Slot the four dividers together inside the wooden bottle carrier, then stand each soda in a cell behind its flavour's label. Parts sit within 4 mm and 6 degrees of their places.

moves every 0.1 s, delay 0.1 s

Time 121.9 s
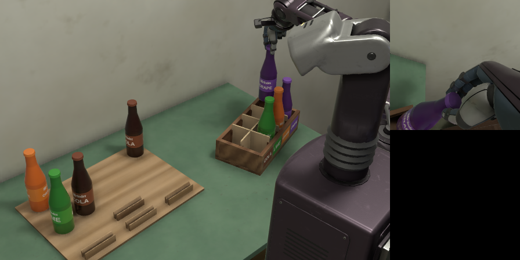C535 R553662580504600507487494599016t512526604i520554605m505554604r492534548l482534543e590622495

R499495496t504521492r499501499l500501499
hold
hold
hold
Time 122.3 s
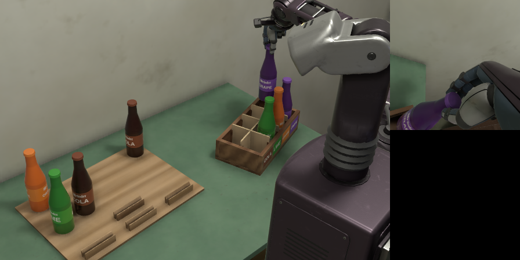C535 R553661579504600507487494599016t513526604i520554605m505554604r491535547l482535543e590622495

R500506498
R500516497
R500526497
R500531498
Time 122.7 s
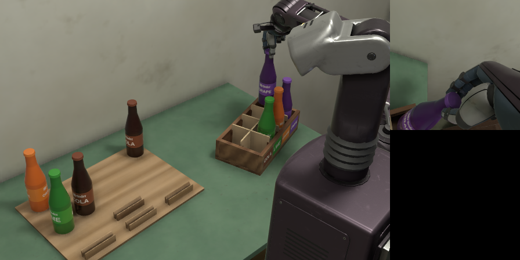C535 R553668579504600507487494599016t513526604i520554605m505554604r491535547l482535543e591625495

R500533498
R500531497
R499524497
R500515497
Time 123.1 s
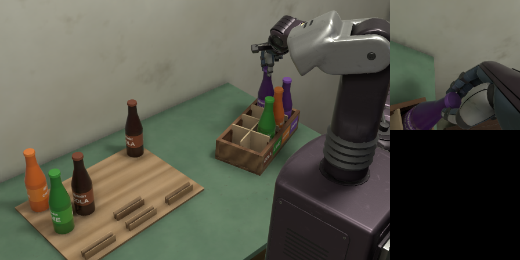C535 R553682579504600507487494599016t513526604i520554605m505554604r491535547l482535543e590630496

R500505498
hold
hold
R500499497t502516495i499490497m500494498r500501500
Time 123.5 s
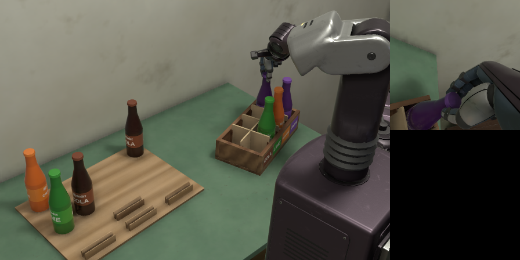C535 R553684579504600507487494599016t513526604i520554605m505554604r491535547l482535543e590631496

Rt500505498i500497499m500498499
Rt500499500i500501500m500501500r500499500
Rt500497500i499503500m500503500r500499500
Rt500496500i499505500m500505500
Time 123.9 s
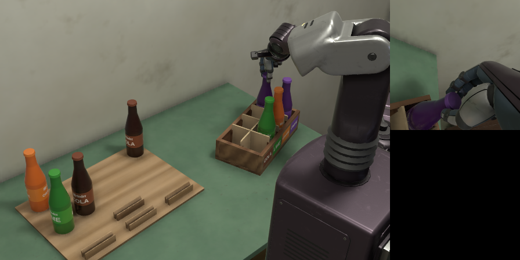C535 R553684579504600507487493599019t513524604i521556605m505555605r491535547l482535543e590631496

Rt500490500i499509500m500510500r500500503l500500502
Rt500492500i500507500m500510500r500499503l500499503
Rt500495500i500504500m500509500r500499506l501498505
Rm500500501l500499503
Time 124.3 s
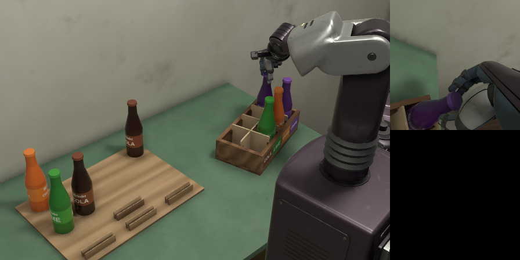C535 R553684579504600507487494599037t513516604i520564605m505566605r491534551l482534546e590631496

R500499499i500499500
R500497499m500496500r500500502l500500501
R500488499l500500501e499493499
R498478497r500500502
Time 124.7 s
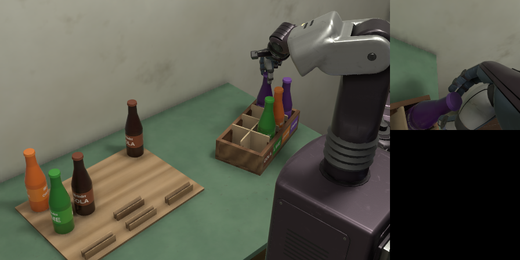C535 R553681579504600507487494599035t513515604i520563605m505564605r492533554l482533548e590630496

R487472488500498500500l500500501
R476474477500496500500l501500501
R465483469500494500500l501500501
R459493464500494500500
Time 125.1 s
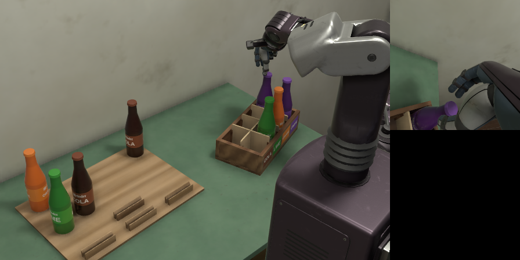C535 R544673572504600507482493598035t513515604i520563605m505564605r492533556l482533549e592626495

R455498463500493500500l500500501
R455499462499493500500e491495502
R455500462499493500500e488494502
R456500462500493501500e485495503
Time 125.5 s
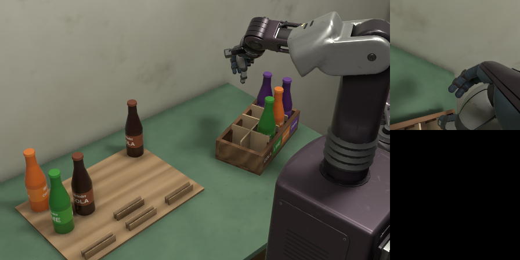C535 R526673557504600507473494596035t513515604i520563605m505564605r492533556l482533550e589624496

R456499462500492501500e483497503
R457499462500492500500e479495503
R456499462499492500500
R456499462499492500500
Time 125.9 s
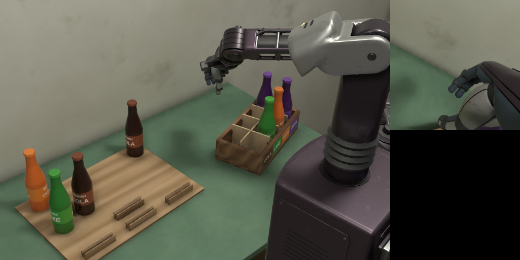C535 R509672542502600508463493593035t513515604i520563605m505564605r492533556l482533550e581622497

R455499462500492500500
R456499463500492500500
R456500462500492500500e468495498
R456499462500492500500
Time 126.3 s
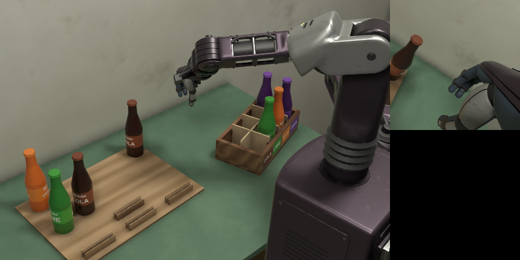C535 R490673527502600508453494588035t513515604i520563605m505564605r492533556l482533550e569621497

R456498462500492501500
R457499463500492501500
R456500463500492500500
R456499462500492500500e461498489
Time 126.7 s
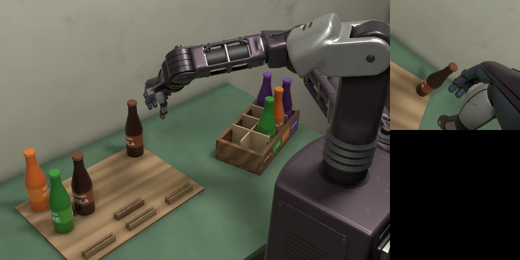C535 R473672512500600508443494582035t513515604i520563605m505564605r492533556l482533550e553621494

R456499462500492500500e460497486
R457499462500493501500e461498484
R457499462500493501500e460501481
R457499462500493500500e461501478
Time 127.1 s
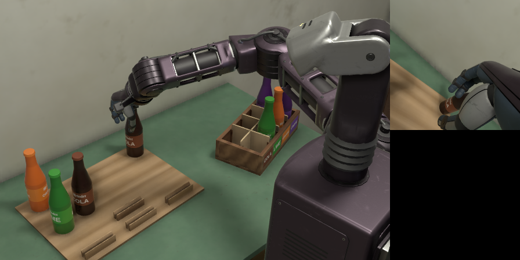C535 R455672497499600508435494576035t513515604i520563605m505564605r492533556l482533550e537620487

R457499463500493500500
R459499465500494501500
R467500470500496501500
R476499478500497500500
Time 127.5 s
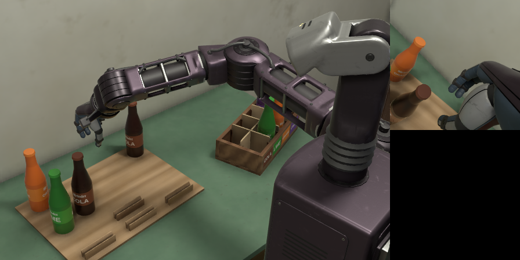C535 R437672482499600507429494570035t513515604i520563605m505564605r492533556l482533550e522622477

R487499488
hold
hold
hold
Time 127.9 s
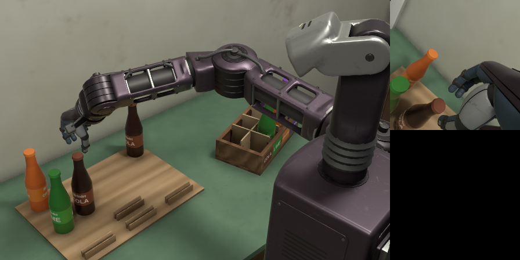C535 R435672481499600507428494569035t513515604i520563605m505564605r492533556l482533550e519622474

hold
hold
R501500500
hold
hold
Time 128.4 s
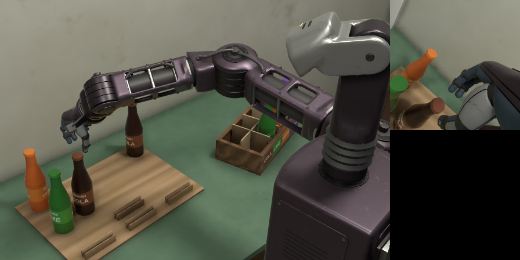C535 R435672481499600507428494569035t513515604i520563605m505564605r492533556l482533550e519622475

hold
R497511502
R494522505
R494528504
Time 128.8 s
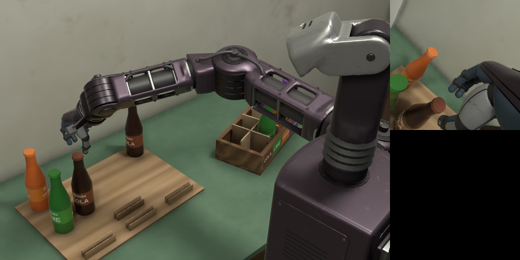C535 R434677482499600507428494569035t513515604i520563605m505564605r492533556l482533550e518625474

R497526501e495512496
R500516499e497506498
hold
hold
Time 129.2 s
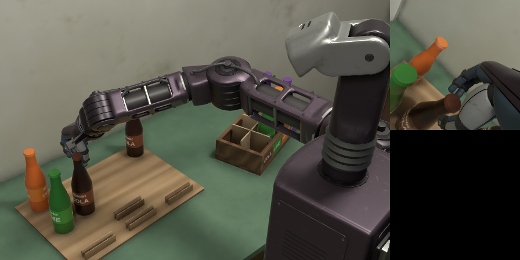C535 R433684483499600507428494569035t513515604i520563605m505564605r492533556l482533550e517629473

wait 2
Rt500505500i500495500m500495500
hold
Ri500494500m500495500
Rt500504500i500494500m500495500
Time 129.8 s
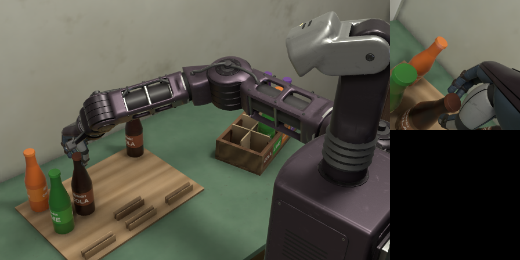C535 R433684483499600507428494569027t513519604i520559606m505559605r492533556l482533550e517629473

Rt500504500i500494500m500495500
Rt500504500i500494500m500495500
Rt500504500i500499500m500495500
Rt500499500m500495500
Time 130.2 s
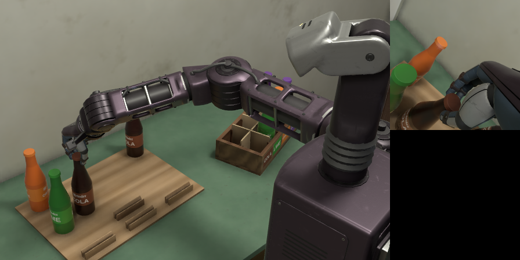C535 R433684483499600507428494569020t513522605i520554606m505554605r492533556l482533550e517629473

Rt500504499i499495499m500499499
Rt501512497i499490498m500496498r500501498l500500499
Rt501518495i498489497m500494497r500500497l501500498
hold
